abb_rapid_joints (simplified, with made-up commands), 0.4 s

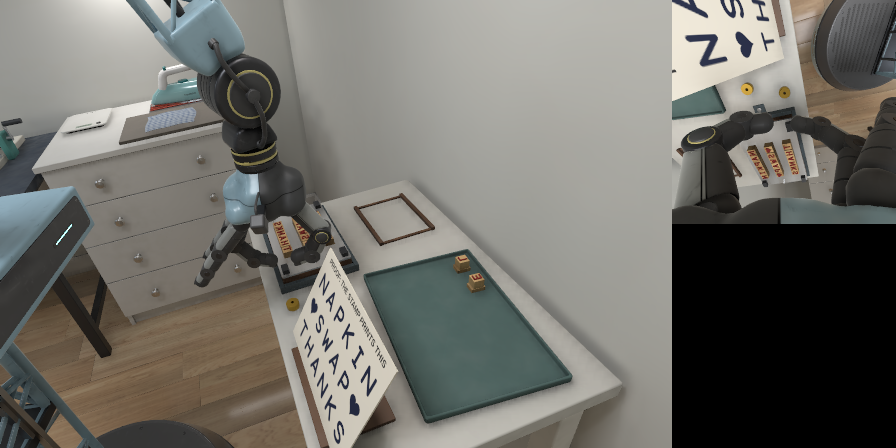R joints -4 22 12 135 -13 23 -150, 497 113 90, 1 0 -100, -100 7 -1, 20, tips 0 -25 157, 30 123 159, 0 18 158, -30 124 158. Torso joints 487. Base. Camera 583 -400 502, 1 82 -57, 99 -9 -12
MoveAbsJ [-3.7,22.5,12.2,134.6,-12.6,23.4,-149.6], v10, fine, tool0;
g_MoveTo 20.2;
Set_thumb [0.0,-25.3,157.5];
Set_index [30.3,122.6,158.8];
Set_middle [0.0,18.1,158.4];
Set_ring [-30.3,124.0,157.7];
Set_torso [486.6];
Set_base [0.0,0.0,0.0];

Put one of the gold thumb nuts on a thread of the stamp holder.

MoveAbsJ [-3.6,24.8,10.8,135.3,-14.1,20.5,-149.1], v60, fine, tool0;
g_MoveTo 22.1;
Set_thumb [0.0,-24.6,157.9];
Set_index [30.3,123.8,156.9];
Set_middle [0.0,21.1,160.4];
Set_ring [-30.3,125.0,156.7];
Set_base [-0.1,0.1,0.0];
